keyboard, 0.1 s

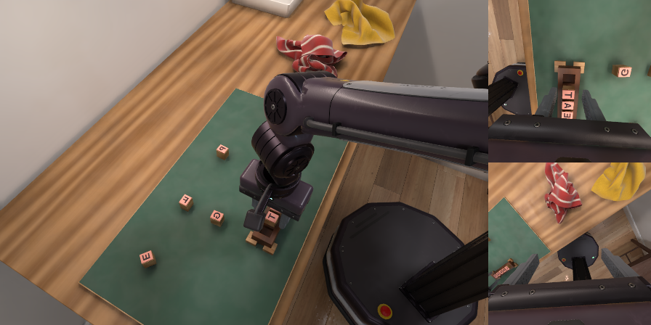R 303 263 698, 0 100 0, 85 0 53, 110. L 52 540 261, 0 100 0, -86 0 51, 44. Base. Camera 604, 0 82 58, 100 0 0

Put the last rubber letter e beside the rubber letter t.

L> a13 r5 s4 e7
